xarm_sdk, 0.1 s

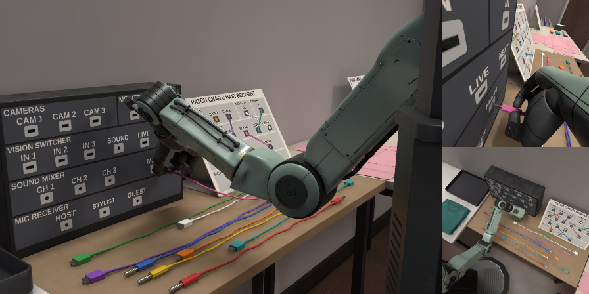R 475 544 885, 23 36 -90, 84 -55 0, 0, tips 23 42 129, 25 68 131, 8 54 75, -13 52 67. Base. Camera -597 243 1205, 96 15 -22, 16 -99 0
arm.set_servo_cartesian([474.8, 543.9, 884.7, -180.0, -25.3, 56.9])
arm.set_gripper_position(0)
arm.move_thumb(23.2, 41.7, 128.9)
arm.move_index(25.0, 67.6, 131.2)
arm.move_middle(7.9, 53.8, 75.2)
arm.move_ring(-13.5, 52.2, 66.8)
base.move(0.0, 0.0, 0.0)

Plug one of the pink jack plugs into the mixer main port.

arm.set_servo_cartesian([475.5, 544.8, 885.3, -180.0, -25.4, 56.9])
arm.move_thumb(24.3, 49.6, 125.4)
arm.move_index(25.9, 60.6, 127.7)
arm.move_middle(7.8, 53.8, 75.1)
arm.move_ring(-13.5, 52.2, 66.7)
